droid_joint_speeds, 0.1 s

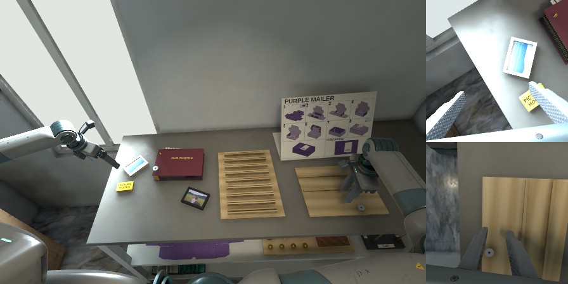R joints 87 87 -97 80 92 -80 -90, 458 -735 104, 0 1 -100, 99 -11 0, 38. L joints 91 47 -101 100 81 -67 -148, 671 261 113, 23 -10 -97, -39 -92 0, 128. Torso joints 733. Base. Camera 32 -274 907, 67 4 -74, -2 -100 -6

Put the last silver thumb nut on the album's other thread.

[-0.28, -0.14, -0.04, -0.75, 0.23, 0.22, -1.39, 0.71, 0.00, 0.00, 0.00, 0.00, 0.00, 0.00, 0.00, 0.00, 0.000, 0.000, 0.000, 0.00]
